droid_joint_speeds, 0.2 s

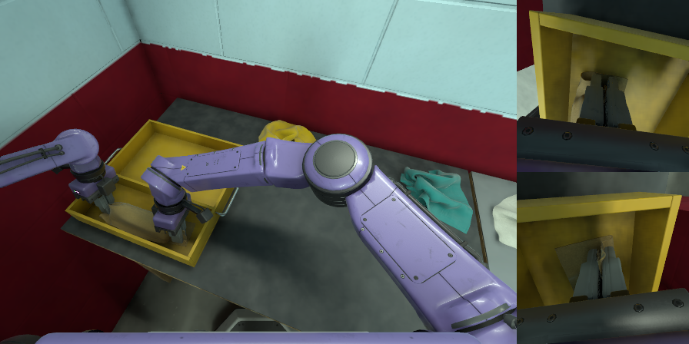R joints 92 -21 66 65 96 78 157, 351 208 30, -23 9 -97, -95 20 25, 8. L joints 111 68 45 97 -56 -94 -58, 436 427 28, -23 8 -97, 91 -34 -25, 8. Torso joints 732. Base. Head 0 54. Camera 123 0 638, 58 0 -81, 0 -100 0

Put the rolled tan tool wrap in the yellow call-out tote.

[0.00, 0.03, 0.00, 0.01, 0.00, 0.00, -0.02, 0.66, -0.01, -0.02, 0.00, -0.05, 0.02, 0.01, -0.04, 0.66, 0.000, 0.000, 0.000, 0.00, 0.00, 0.00]
